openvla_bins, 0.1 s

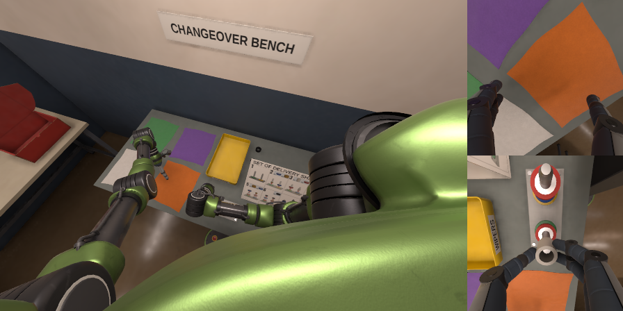R -122 230 821, 1 48 88, -24 85 -46, 23, tips 0 -20 145, 12 19 146, -12 20 146. L -416 67 935, 0 47 88, 37 82 -43, 126, tips 0 75 145, 12 -74 147, -12 -74 147. Base. Head -22 62. Camera 982, 0 -47 -88

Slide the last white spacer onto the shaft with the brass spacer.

128 131 133 128 128 128 16 128 128 128 128 128 128 128 128 128 128 128 128 128 128 128 255 128 128 128 128 128 128 128 128 128 128 128 128 128 128
